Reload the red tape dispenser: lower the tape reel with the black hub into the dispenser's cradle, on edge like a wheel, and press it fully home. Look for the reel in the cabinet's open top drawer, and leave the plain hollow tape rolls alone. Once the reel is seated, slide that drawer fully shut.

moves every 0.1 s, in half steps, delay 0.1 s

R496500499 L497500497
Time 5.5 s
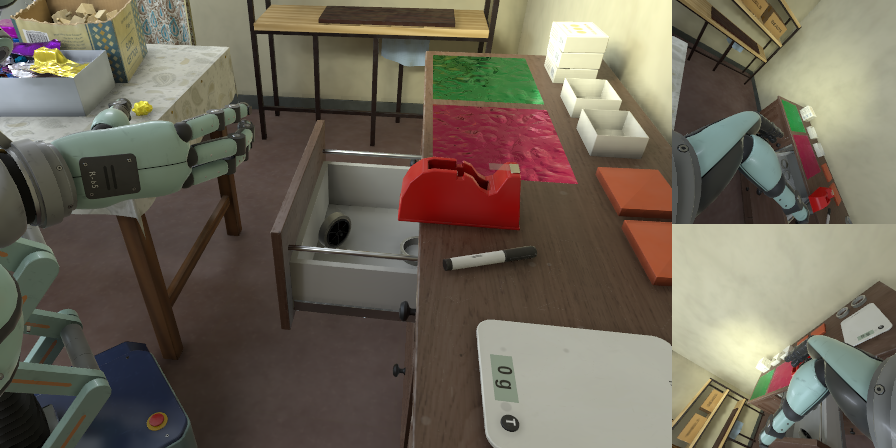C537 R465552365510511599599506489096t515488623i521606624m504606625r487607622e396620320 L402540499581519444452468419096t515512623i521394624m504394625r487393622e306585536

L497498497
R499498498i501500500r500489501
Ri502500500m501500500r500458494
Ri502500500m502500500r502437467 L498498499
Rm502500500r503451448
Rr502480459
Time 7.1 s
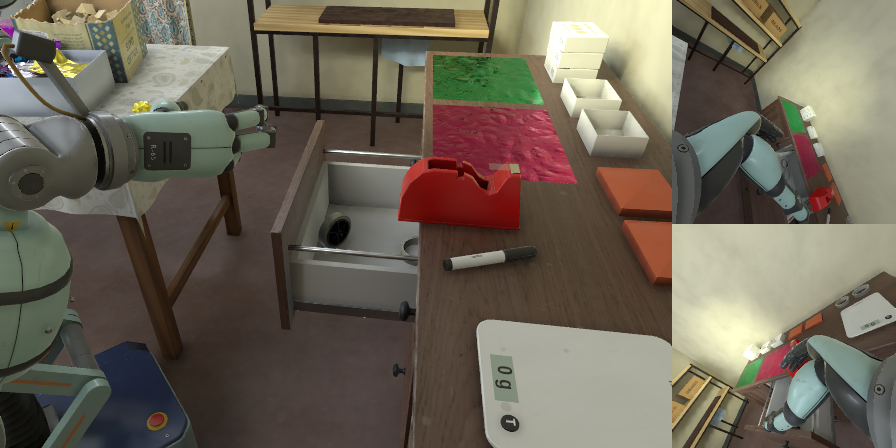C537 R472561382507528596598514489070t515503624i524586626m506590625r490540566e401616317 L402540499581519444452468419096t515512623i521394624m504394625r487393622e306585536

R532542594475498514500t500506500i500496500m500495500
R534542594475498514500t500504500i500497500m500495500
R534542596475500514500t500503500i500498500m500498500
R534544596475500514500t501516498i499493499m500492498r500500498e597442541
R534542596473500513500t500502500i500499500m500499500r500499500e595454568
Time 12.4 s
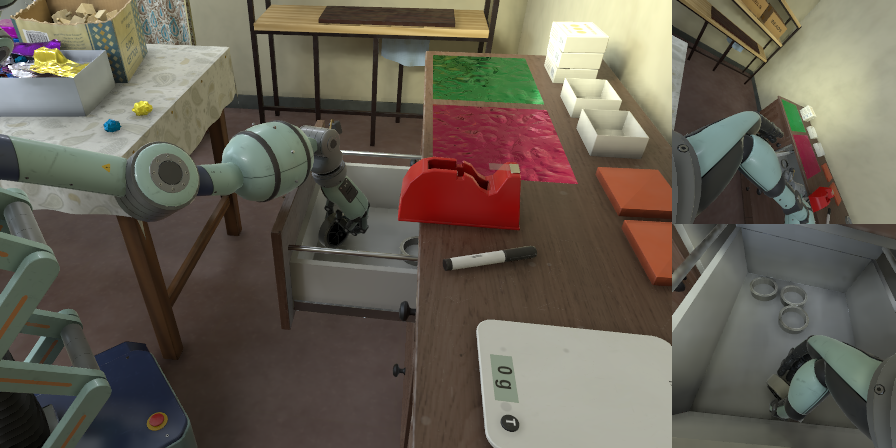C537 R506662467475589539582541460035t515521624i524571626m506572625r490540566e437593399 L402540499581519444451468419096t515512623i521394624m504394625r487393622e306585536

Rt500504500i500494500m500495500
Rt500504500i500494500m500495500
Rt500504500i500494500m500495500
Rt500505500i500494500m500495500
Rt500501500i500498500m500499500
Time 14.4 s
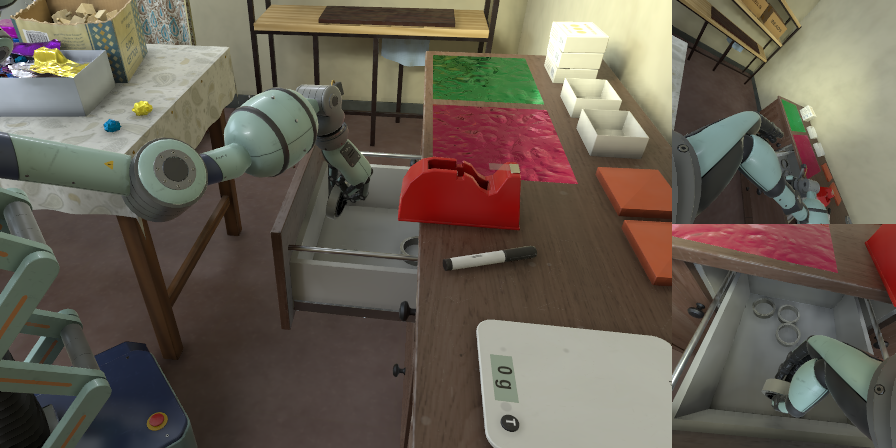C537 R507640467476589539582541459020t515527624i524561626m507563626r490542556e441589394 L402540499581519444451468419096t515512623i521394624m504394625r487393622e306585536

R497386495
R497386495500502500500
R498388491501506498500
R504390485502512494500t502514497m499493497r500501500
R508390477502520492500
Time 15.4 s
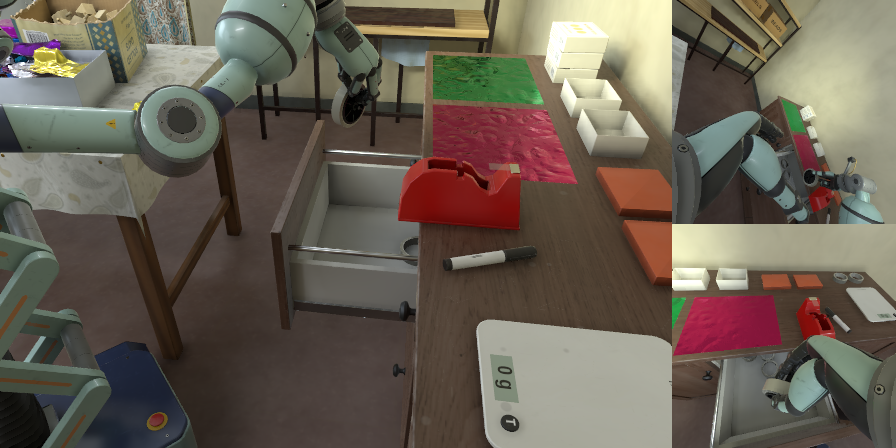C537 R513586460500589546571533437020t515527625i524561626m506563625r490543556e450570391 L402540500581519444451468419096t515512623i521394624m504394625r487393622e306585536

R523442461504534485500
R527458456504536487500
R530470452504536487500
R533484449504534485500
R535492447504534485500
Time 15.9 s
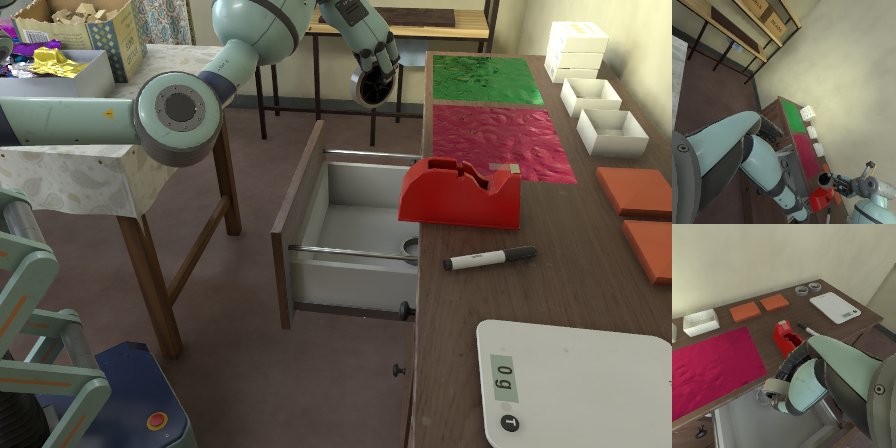C537 R522573449526585545552527419020t515527625i524561626m506563625r490543556e452565388 L402540500581519444451468419096t515512623i521394624m504394625r487393622e306585535

R535500447504534487500
R537502448504536487500
R538504446504536485500e501492502
R536504446504536485500
R536502446504534485500
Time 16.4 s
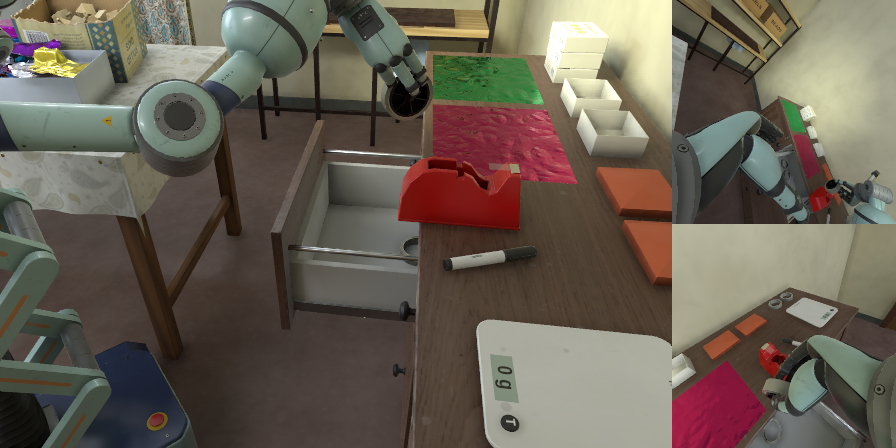C537 R533574435550579535528524407020t515527625i524561626m506563625r490543556e453566384 L402540500581519444452468419096t515512623i521394624m504394625r487393622e306585535

R537504448504534487500
R537504448504536487500
R537506450504534485500
R535514449504530487500
R533526449503524490500
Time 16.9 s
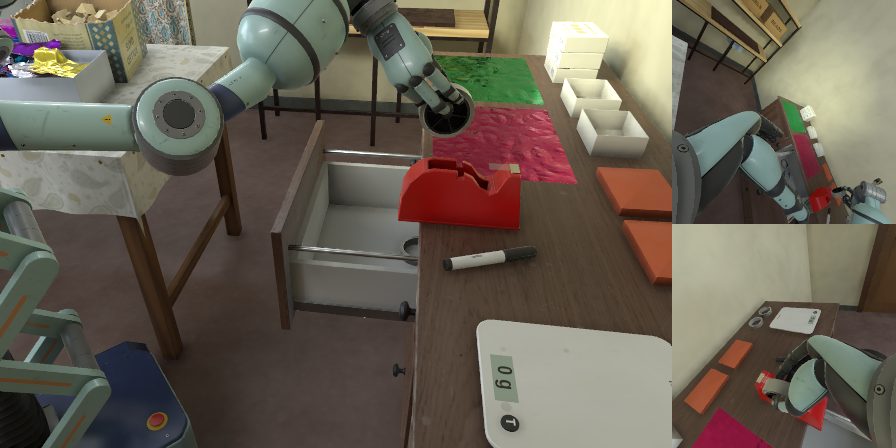C537 R544575421569570520502525403020t515527625i524561626m506563625r490543556e453565383 L402540500581519444452468419096t515512623i521394624m504394625r487393622e306585536

R523530461502514494500
R514530473501506496500
R504516485
R498506493
hold
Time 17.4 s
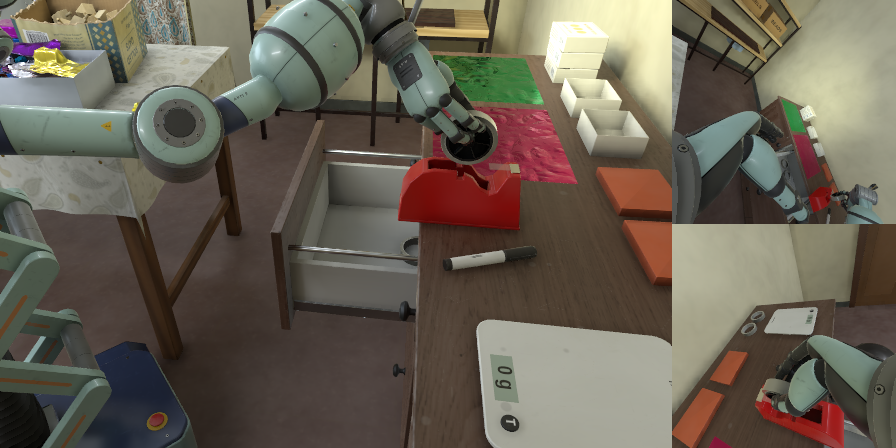C537 R550581413573567514494526404020t515527625i524561626m506563625r490543556e453567382 L402540499581519444452468419096t515512623i521394624m504394625r487393622e306585535

hold
hold
hold
R492498498
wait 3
R492500500500498500500
R489504503498498499500
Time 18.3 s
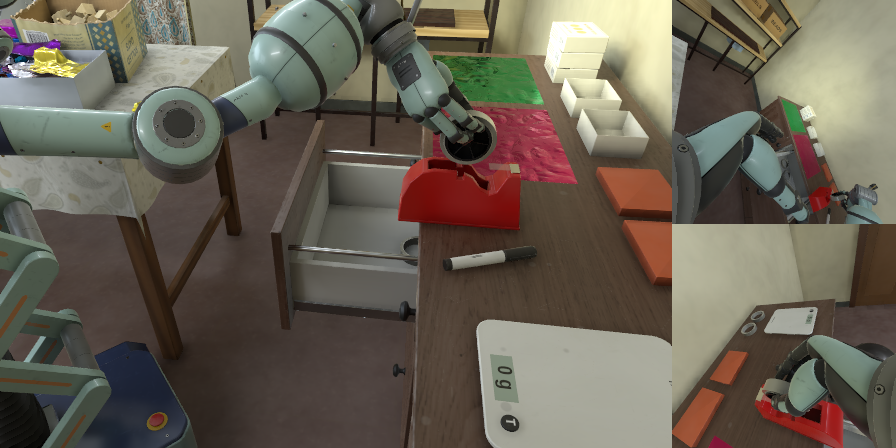C537 R549581414573567514494526404020t515527625i524561626m506563625r490543556e453567382 L402540499581519444451468419096t515512623i521394624m504394625r487393622e306585535

R489510503498498499500
R492514500
R494522498
R495526496
R495532496e497498518
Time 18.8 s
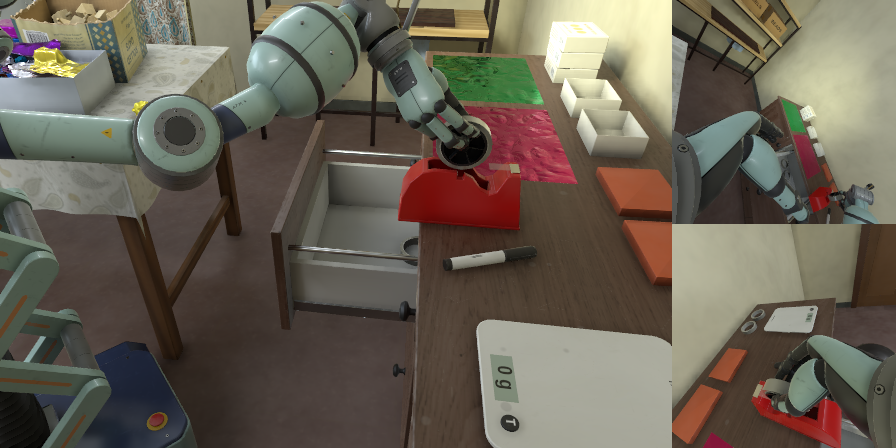C537 R549585415573567514496525403020t515527625i524561626m506563625r490543556e453570382 L402540499581519444451468419096t515512623i521394624m504394625r487393622e306585535

R495532496
R495530496
R494524498
R494518498
R495516496
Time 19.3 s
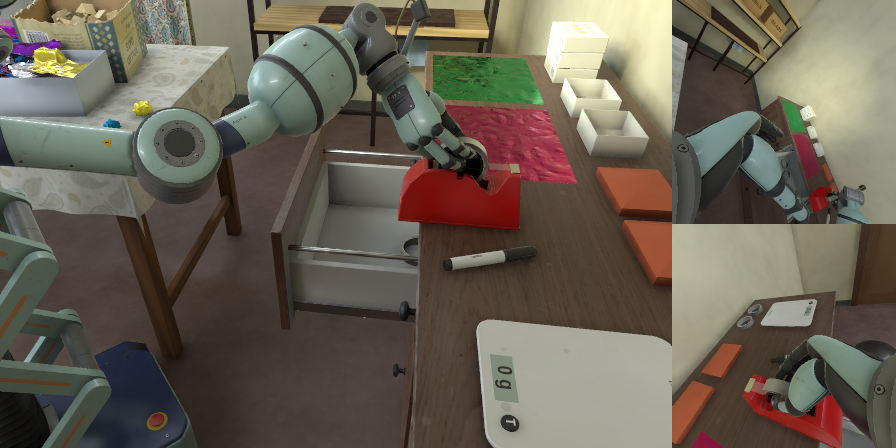C537 R549593415573567514495525403020t515527625i524561626m506563625r490543556e452573380 L402540499581519444451468419096t515512623i521394624m504394625r487393622e306585535

R495518496
R495516496
R494512498
hold
Rm500495498
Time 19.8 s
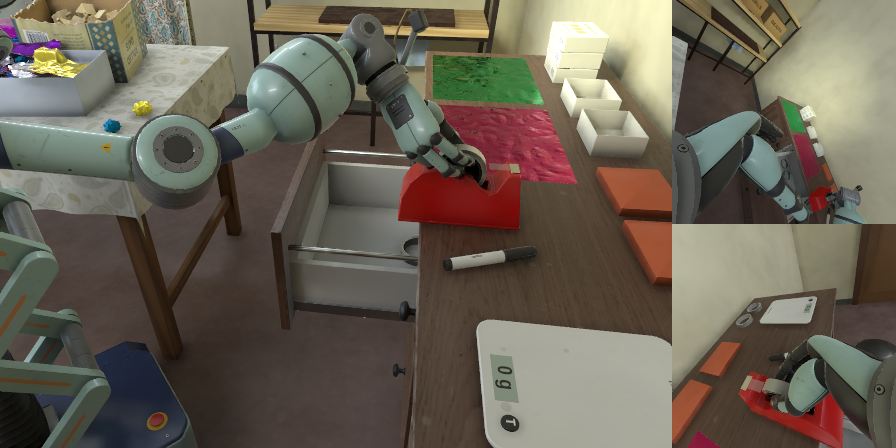C537 R548595414573566514496525403020t516527625i524561626m506562625r490543556e452575380 L402540499581519444451468419096t515512623i521394624m504394625r487393622e306585535

hold
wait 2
R497502497t500507498i499496499m499498499
R497496497t499500500i499500500m499500500
Rt500499500i500501500m500501500
R494496498
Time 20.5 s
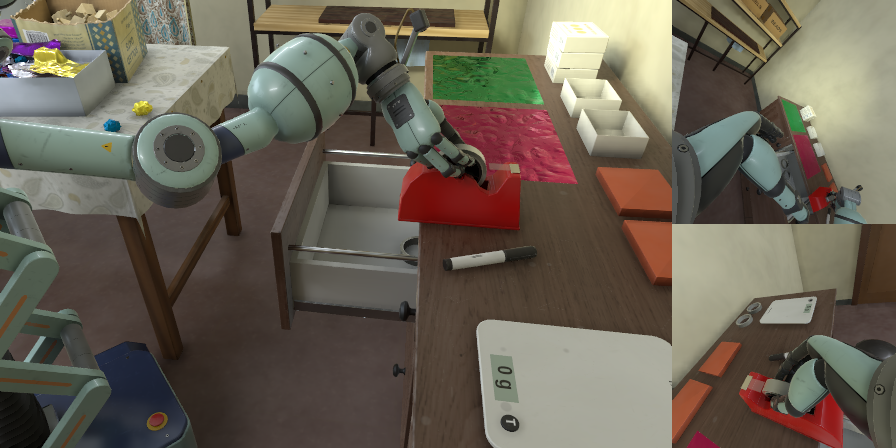C537 R549595415573567514496525403022t515525625i523562626m506563625r490543556e452575380 L402540500581519444452468419096t515512623i521394624m504394625r487393622e306585535

Rt501500500i500501500m501501500
Rt500499500i500501500m500502500
Rt500495500i500505500m500505500
Rt500493499i500510499m500508500r500498505
Rt500492500i500513500m500511501r500497506
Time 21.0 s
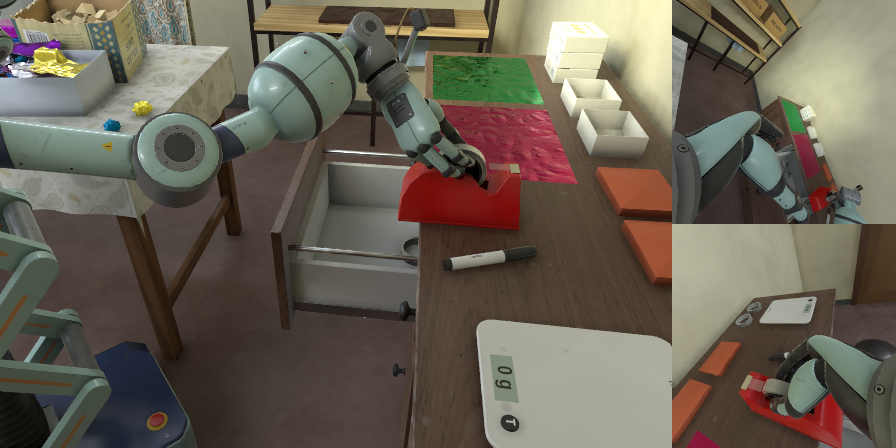C537 R548595415573567514496525403027t516523625i524564626m507566625r490543556e452575381 L402540499581519444451468419096t515512623i521394624m504394625r487393622e306585535

Ri500510500m499512501r500498507
Rt499498500m499508500r500499505
R495496496m500502500r500500504
R491484495m500499500
R489470495
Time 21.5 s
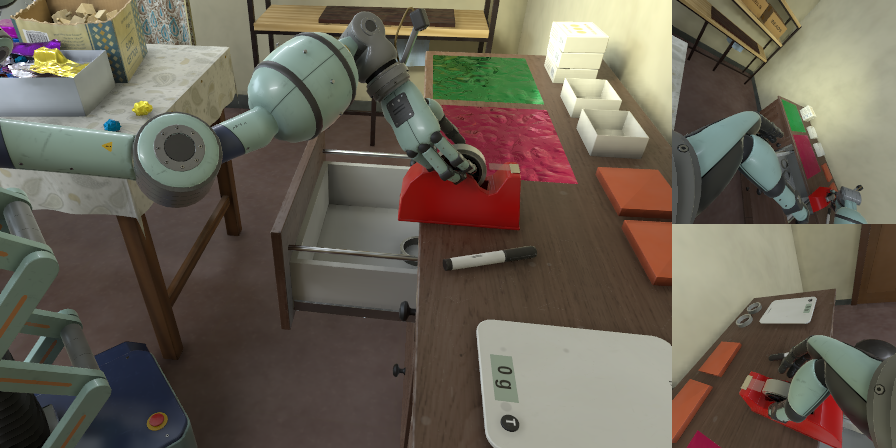C537 R548595415573567514496525403047t515516625i524578626m506579625r490540565e452575381 L402540499581519444451468419096t515512623i521394624m504394625r487393622e306585535

R485458494
R483452493
R485458496
R488468497
R491484495
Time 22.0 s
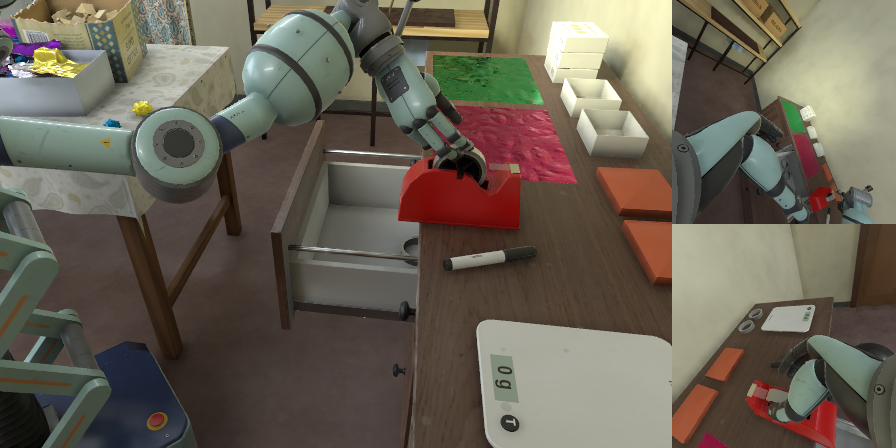C537 R546586414573567514496525403047t515516624i524578626m506578625r490540566e453572379 L402540499581519444451468419096t515512623i521394624m504394625r487393622e306585535

hold
hold
R497498497
R494498500t500502500i500498500m500498500
R481502516502496499500t500505500i500495500m500495500
R466508534505494497500t500505500i500495500m500495500
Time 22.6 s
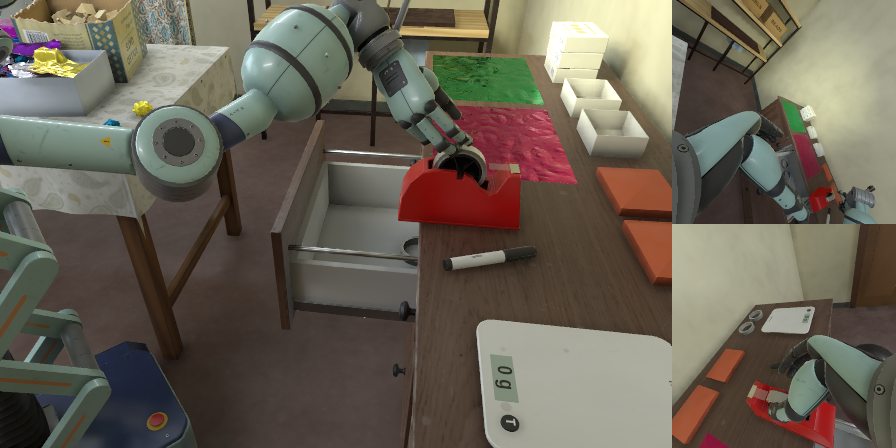C537 R545584414573567514496525403045t515517624i524577626m506577625r490540566e453572379 L402540499581519444451468419096t515512623i521394624m504394625r487393622e306585535

R448514554507490498500t500505500i500494500m500495500e489520524
R435518571509488496500t500504500i500494500m500495500e486526527
R429522578510486494500t500504500i500494500m500495500e483532531
R425524577510486494500t500504500i500494500m500495500e482534536
R420524571509486496500t500505500i500494500m500495500e479536532
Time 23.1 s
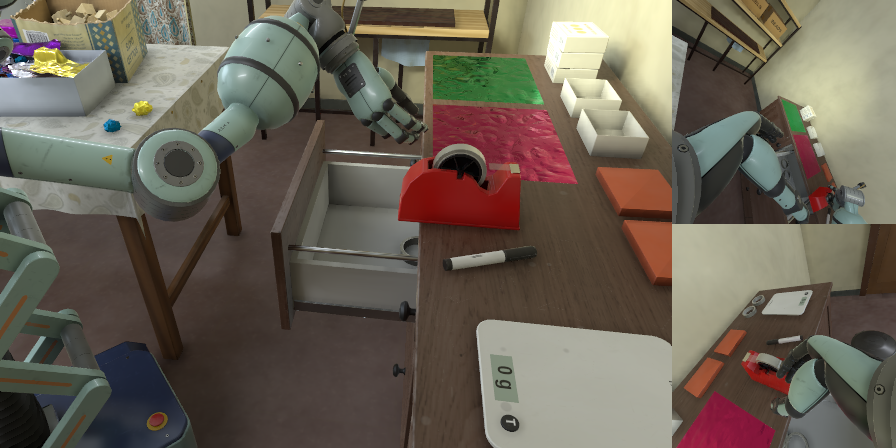C537 R531589432573563526507532405029t515524625i524567626m506568625r490540566e450579380 L402540499581519444451468419096t515512623i521394624m504394625r487393622e306585536

R414528563509488496500t500505500i500494500m500495500e476540529
R409534552509488496500t500505500i500494500m500495500e468552526
R403536542507488496500t500505500i500494500m500495500e453570528
R401540527507490496500t500505500i500494500m500495500e438586530
R398544515507492498500t500505500i500494500m500495500e426590529
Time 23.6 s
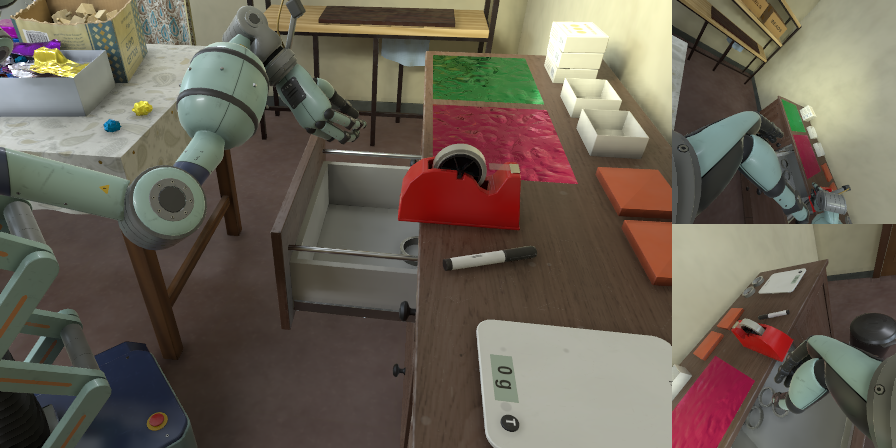C537 R508597448572558539519538409013t515531625i524557626m506560625r490540566e442594384 L402540499581519444451468419096t515512623i521394624m504394625r487393622e306585536

R398546501505494497500t500505500i500494500m500495500e425582515
R398544493505496497500t500505500m500495500e427574503
R399548489505496497500t500505500m500495500e421570499
R404554488502496499500t500506500m500495500e421566495
R418568490502496499500t500504499i499498499m500498499e431554481
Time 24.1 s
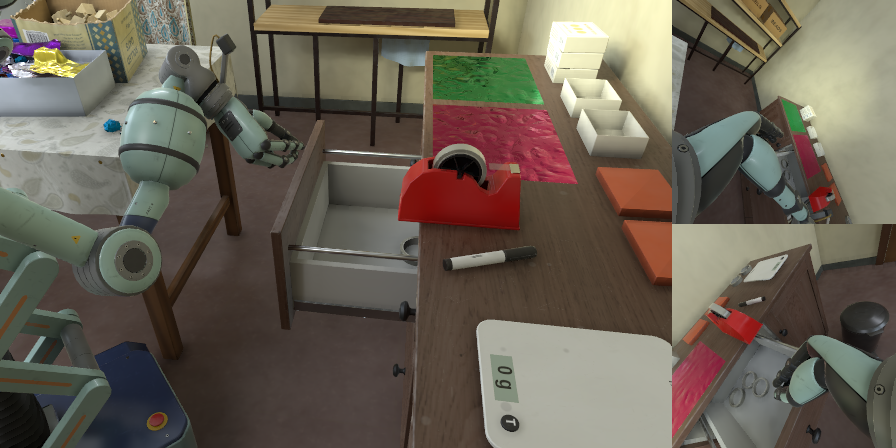C537 R481610449570554546526542413000t515539625i524551626m506553626r490540566e423616385 L402540499581519444451468419096t515512623i521394624m504394625r487393622e306585536

R433584494t501514495i498493497m500494497r500500498e442544469
R458598495t502523490i497489495m499490494r500500497e451534466
R478606496500500500500t502519492i497491496m499491496r500500497e459526468
R492610498t501509496i498495498m499496498r500500497e470520473
R505604497t500501499i500499499m499500500r500500497e478512482
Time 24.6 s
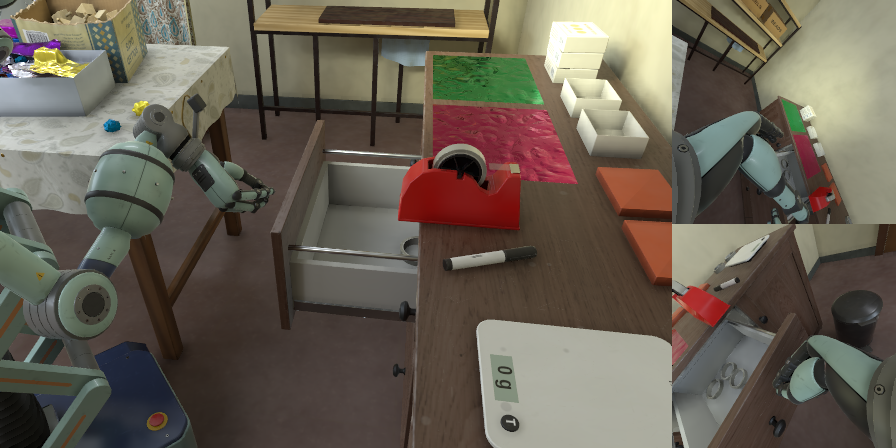C537 R469634448570553548528542414000t515544624i523550625m506550625r490540563e407628376 L402540499581519444451468419096t515512623i521394624m504394625r487393622e306585536

R524580494t500501499i500499499r500500497e496504491
R539548492i500499500r500501498
R548522491m501500500
R551506489r500501500
R564496487501500498500
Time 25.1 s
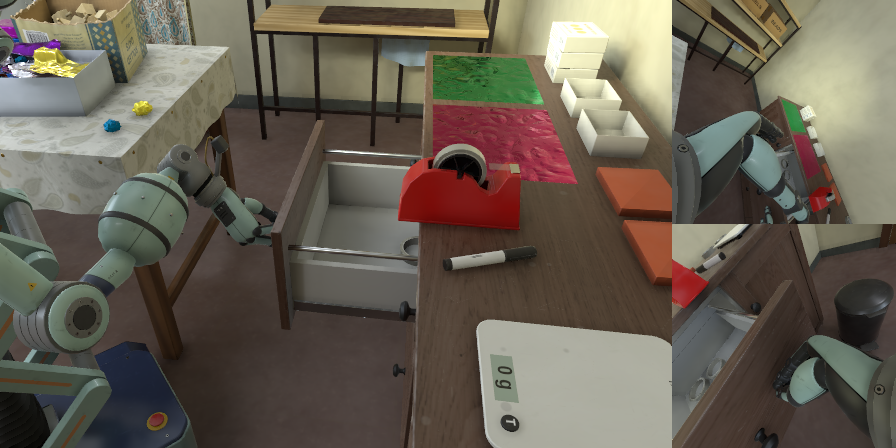C537 R477650446569554548527542414000t513540624i522545624m506550625r490541559e405629371 L402540499581519444451468419096t515512623i521394624m504394625r487393622e306585536

R583494486t502505499m500499500r500500501
R595494485t502505499e532480526
R598494483i502505502e534478528
R595494485
R596494483501500498500t501504498e541470532
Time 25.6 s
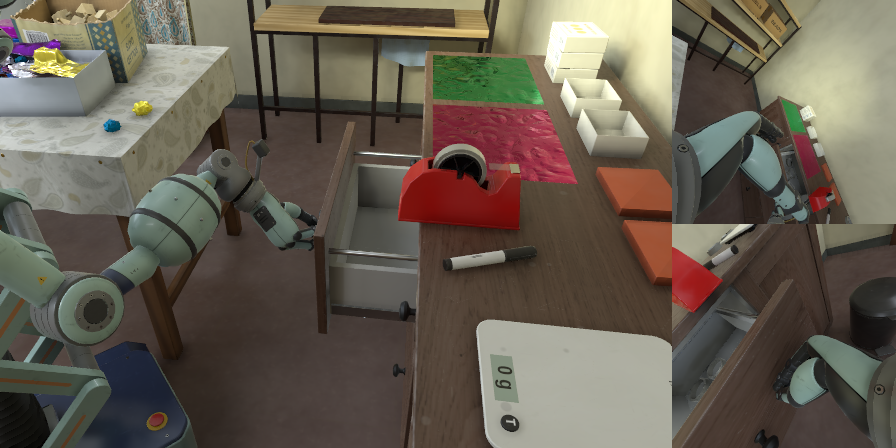C537 R496650443569553549528543414000t513539624i522544623m506550625r490541560e411626373 L402540499581519444451468419096t515512623i521394624m504394625r487393622e306585536

R598494483i502506501e537470539
R596494483
R594494484i502507502
R594494484
R589494487i503507503
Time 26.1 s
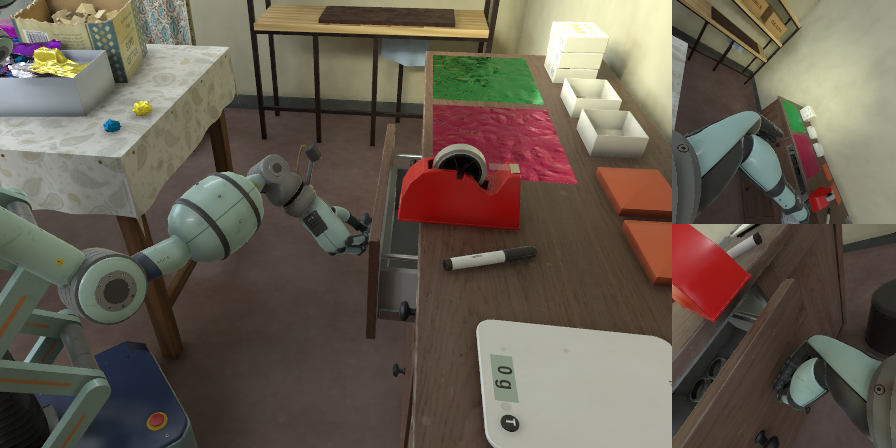C537 R519650439569553549528543414000t512539623i522544622m506550625r490541560e419621377 L402540499581519444451468419096t515512623i521394624m504394625r487393622e306585536

R578494486
R561494490
R546494492
R537494494
R537492494t501503499
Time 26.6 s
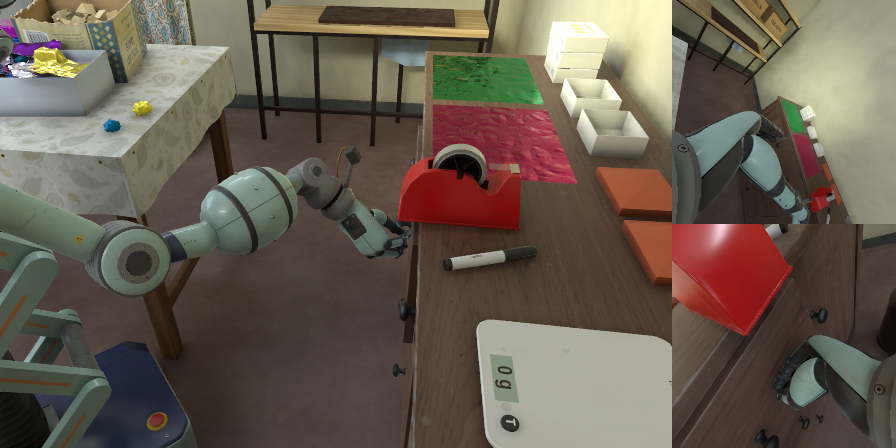C537 R534650436570553549528543414000t512539623i523545622m506550625r490541560e428612382 L402540499581519444451468419096t515512623i521394624m504394625r487393622e306585536

R537492494
R533492494
R522492496
hold
hold
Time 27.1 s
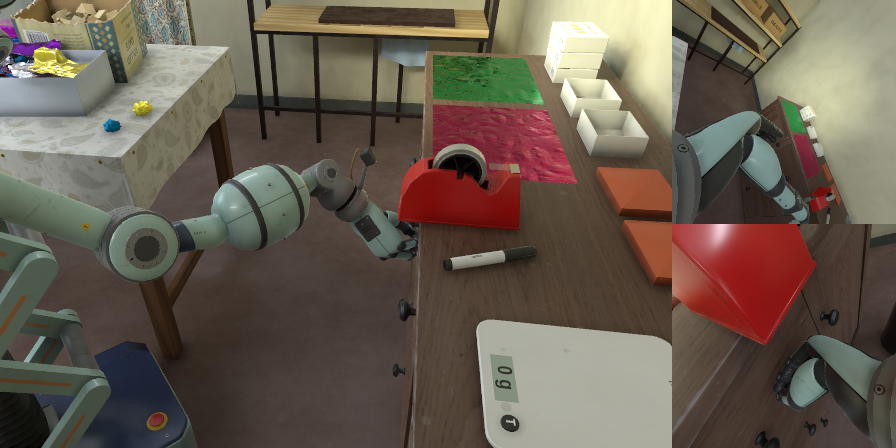C537 R539650435569553549527543414000t511538623i521541621m506550625r490541560e431608384 L402540499581519444451468419096t515512623i521394624m504394625r487393622e306585536

hold
R498488501t501499500i506515506m500504501r500500501
R478486504t501478504i507532509m501521505r500499503
R451482505t499459502i507551506m501542504r500499505
R428478505t502455498i503555500m500548499r500499505e477526487
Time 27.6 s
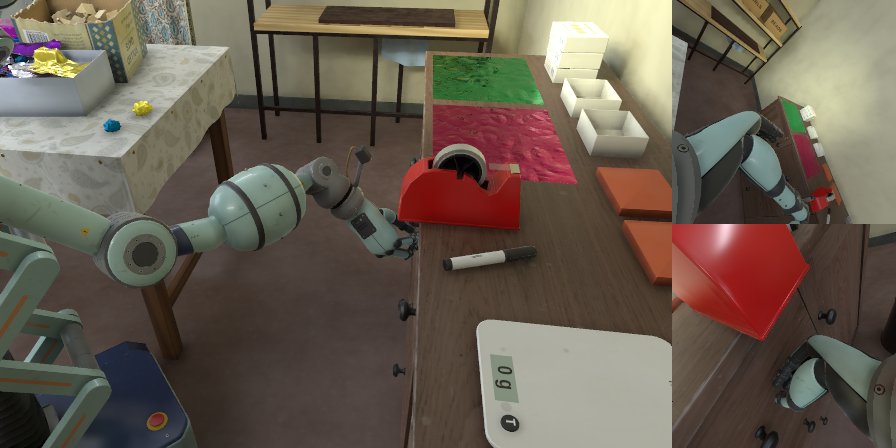C537 R536649436570553549528543414019t512525627i525556627m507564629r490541562e430610384 L402540500581519444452468419096t515512623i521394624m504394625r487393622e306585536

R419468509t502469495i498545493
R416460512i496522494m499516496
R420456513t501495498i498508497
R426458511t501499500i499500500m500502499
R444466507i500498501
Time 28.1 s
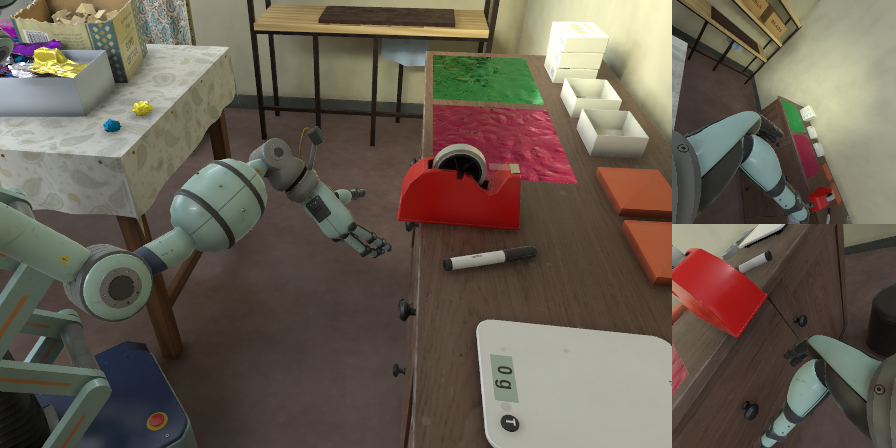C537 R516641439570553549528543414096t514487622i525608623m506606626r490540566e421619377 L402540500581519444451468419096t515512623i521394624m504394625r487393622e306585536

R460474503
R479486502
Rt501501501i499499501
hold
hold
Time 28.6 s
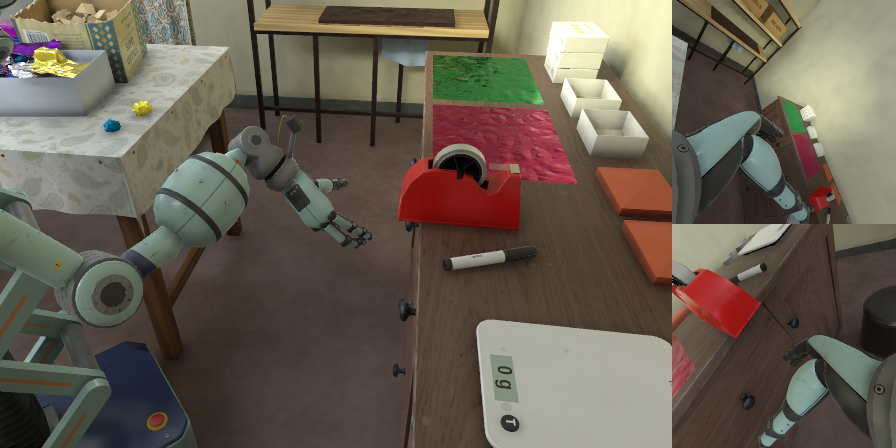C537 R510637440570553549528543414096t515487623i524606624m506606625r490540566e418622377 L402540500581519444451468419096t515512623i521394624m504394625r487393622e306585536

hold
hold
hold
hold
hold
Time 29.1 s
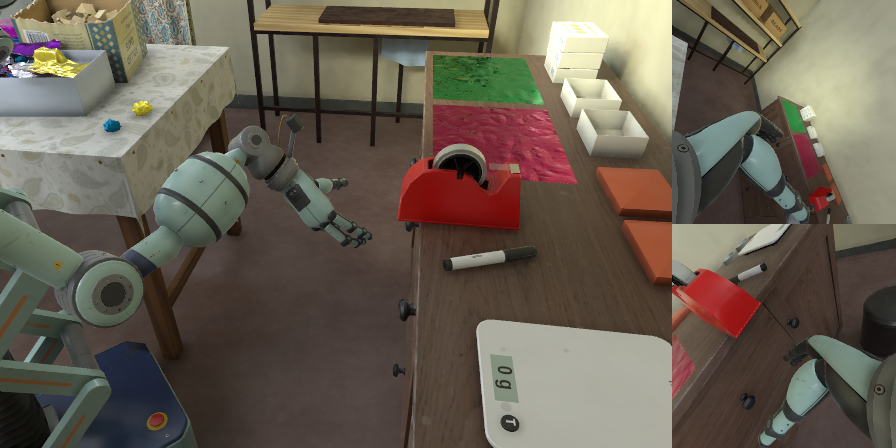C537 R510637441570553549528543414096t515488623i524606624m506606625r490540566e418622377 L402540499581519444451468419096t515512623i521394624m504394625r487393622e306585536

hold
hold
hold
hold
hold
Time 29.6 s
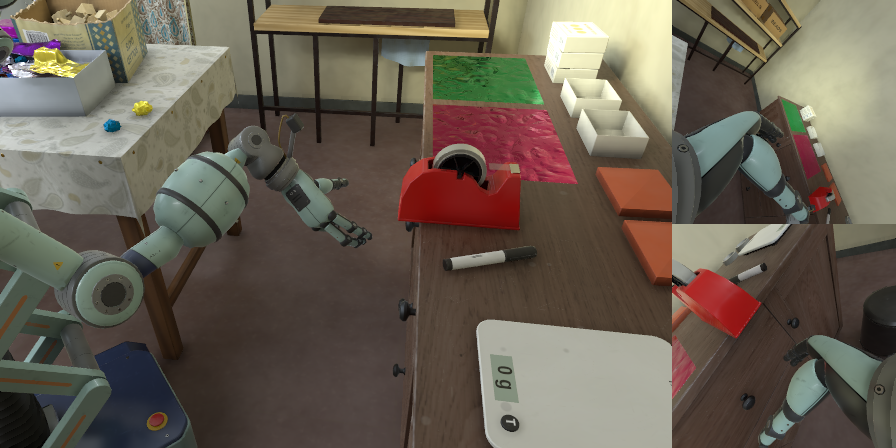C537 R510637441570553549528543414096t515488623i524606624m506606625r490540566e418622377 L402540499581519444451468419096t515512623i521394624m504394625r487393622e306585536

done
